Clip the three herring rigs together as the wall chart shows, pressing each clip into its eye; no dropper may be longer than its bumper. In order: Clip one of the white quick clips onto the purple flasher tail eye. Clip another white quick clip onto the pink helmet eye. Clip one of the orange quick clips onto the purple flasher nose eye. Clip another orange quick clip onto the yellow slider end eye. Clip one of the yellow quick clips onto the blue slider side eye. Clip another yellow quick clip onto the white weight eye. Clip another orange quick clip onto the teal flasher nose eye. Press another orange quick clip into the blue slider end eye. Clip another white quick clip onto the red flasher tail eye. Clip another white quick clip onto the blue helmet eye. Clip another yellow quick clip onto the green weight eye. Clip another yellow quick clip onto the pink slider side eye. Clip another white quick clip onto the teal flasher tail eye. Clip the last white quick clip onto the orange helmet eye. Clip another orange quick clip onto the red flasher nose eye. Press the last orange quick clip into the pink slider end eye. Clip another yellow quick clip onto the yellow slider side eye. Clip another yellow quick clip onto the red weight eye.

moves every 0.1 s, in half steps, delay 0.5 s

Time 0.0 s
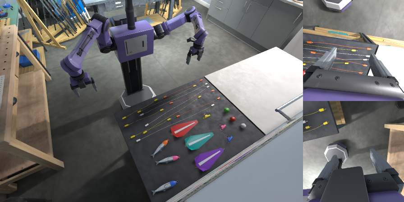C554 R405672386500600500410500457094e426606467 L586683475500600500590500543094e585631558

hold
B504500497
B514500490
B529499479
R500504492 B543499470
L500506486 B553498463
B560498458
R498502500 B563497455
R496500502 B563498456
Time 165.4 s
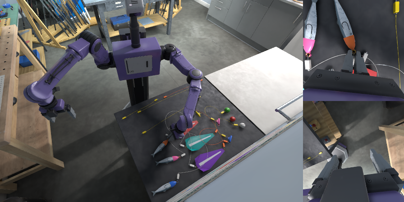C554 R385671341500600499402500478094e424606414 L533734336467594490473501596011e576673420

L500514500
L500490500
L500486502
L500486502502500500510
L500488502500500500507
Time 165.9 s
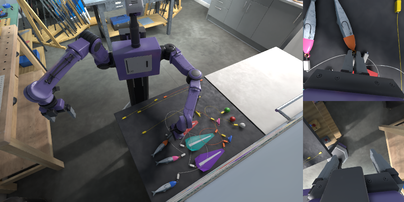C554 R385671342500600499402500478094e424606414 L533736336467594490473501596011e576674420

L500486504
L498462506
L496430516500502500516e520472511
L485406546500504500500e543466531
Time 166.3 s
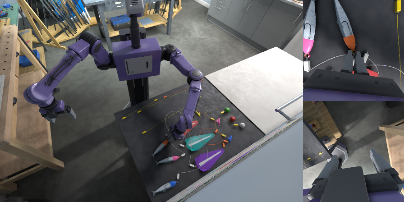C554 R386672340500600500402500478094e424606415 L533735335467594491473500596013e576673420

L476400583e561462546
L465414617500506500500
L459434637500506500500
L454456651502506500500
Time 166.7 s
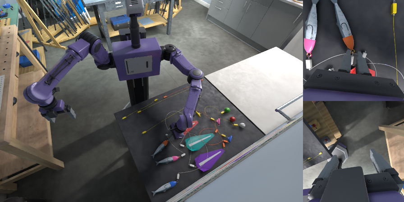C554 R386671341500600500402500478094e424606415 L533732336467594491473500596018e577672420

L452470657502506502500
L452480659504506502500
L452486661502508502500
L452488661502508500500
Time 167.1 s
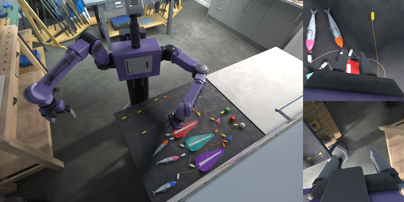C554 R386671341500600500402500478094e424607415 L529717348467594491475501597034e585667426

L452490659e537504557
L454492649502506500500
L459494633504506500500
L469494603
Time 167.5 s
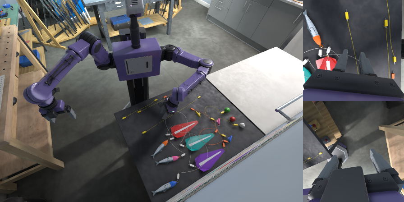C554 R386671340500600500402500478094e424607415 L522712372467594492478501598034e595664437

L478496573
L487498544
hold
hold
